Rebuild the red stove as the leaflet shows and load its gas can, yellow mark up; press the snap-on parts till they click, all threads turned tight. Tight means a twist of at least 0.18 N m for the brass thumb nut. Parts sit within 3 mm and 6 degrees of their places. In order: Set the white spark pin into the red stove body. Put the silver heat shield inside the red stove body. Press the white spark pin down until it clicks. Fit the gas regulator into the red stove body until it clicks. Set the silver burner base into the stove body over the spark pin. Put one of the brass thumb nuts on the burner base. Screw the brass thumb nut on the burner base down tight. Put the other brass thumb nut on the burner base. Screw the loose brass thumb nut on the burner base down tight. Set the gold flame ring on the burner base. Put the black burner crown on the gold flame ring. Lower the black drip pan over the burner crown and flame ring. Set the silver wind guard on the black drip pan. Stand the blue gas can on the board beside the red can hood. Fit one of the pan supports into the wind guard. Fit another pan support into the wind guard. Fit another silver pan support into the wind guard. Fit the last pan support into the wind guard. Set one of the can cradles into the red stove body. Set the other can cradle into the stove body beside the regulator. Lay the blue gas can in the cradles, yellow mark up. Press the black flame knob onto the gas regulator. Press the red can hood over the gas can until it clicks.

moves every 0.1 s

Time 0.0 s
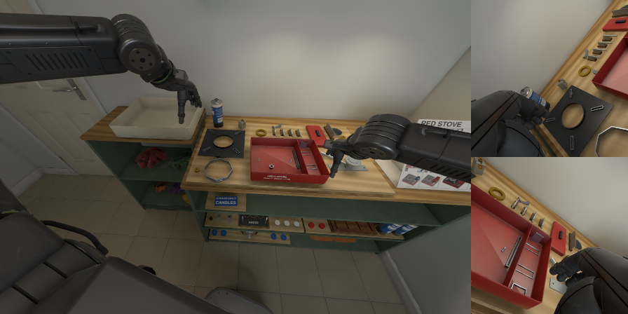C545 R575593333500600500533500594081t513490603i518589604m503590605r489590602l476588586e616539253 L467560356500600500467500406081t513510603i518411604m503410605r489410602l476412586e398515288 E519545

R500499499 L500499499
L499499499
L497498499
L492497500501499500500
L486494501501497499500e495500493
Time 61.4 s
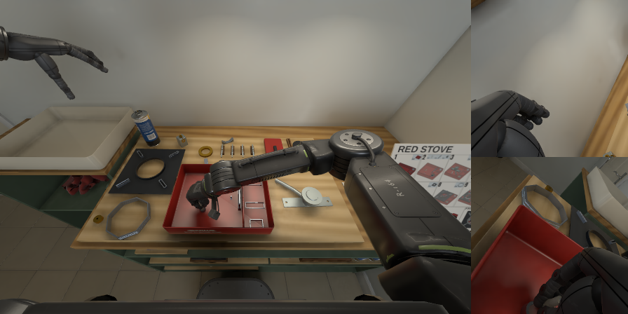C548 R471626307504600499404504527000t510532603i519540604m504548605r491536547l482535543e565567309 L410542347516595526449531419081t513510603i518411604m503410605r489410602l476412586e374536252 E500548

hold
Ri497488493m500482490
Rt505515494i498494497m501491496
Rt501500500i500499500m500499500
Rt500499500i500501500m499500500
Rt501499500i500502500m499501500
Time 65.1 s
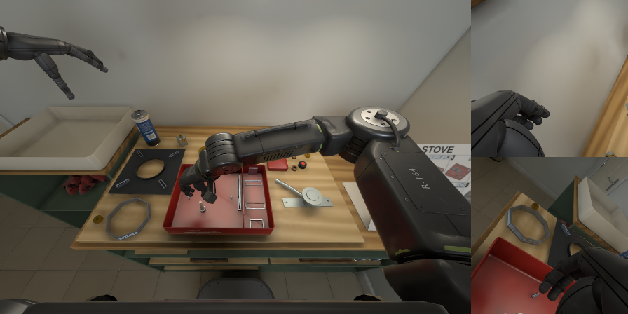C548 R472606307505600499404505527024t513521605i520558605m505558605r492534555l482533550e567554309 L410542347517595526449531419081t513510603i518411604m503410605r489410602l476412586e375536251 E500548

hold
hold
B500502500
B500507500
B500515500
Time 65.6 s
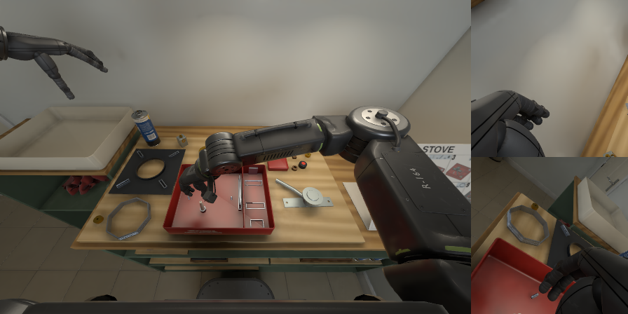C548 R471605307504600499404505527024t513521605i520558605m505558605r492534555l482533550e566554309 L410542347516595526449530419081t513510603i518411604m503410605r489410602l476412586e374536251 E500548

B499523499
B499531499
B499538499
B499544500
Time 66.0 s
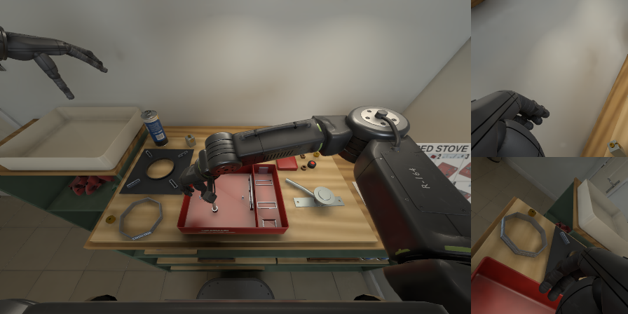C548 R471605307504600499404505527024t513521605i520558605m505558605r492534555l482533550e566554309 L410542347516595526449531419081t513510603i518411604m503410605r489410602l476412586e374536251 E500548

B499549499
B499554499
B499557499
B499560499
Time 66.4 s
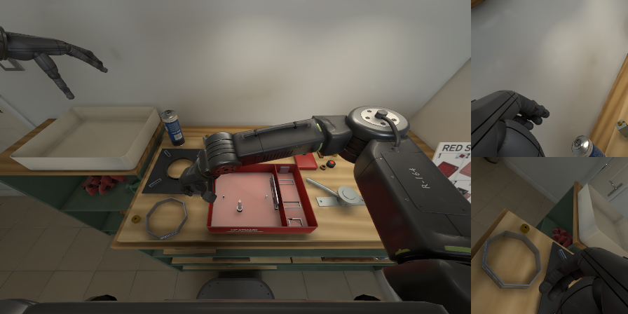C548 R471605307505600499404505527024t513521605i520558605m505558605r492534555l482533550e566554309 L410542347516595526449531419081t513510603i518411604m503410605r489410602l476412586e374536251 E500548

B499562499
B499562499
B499561499
B499559499
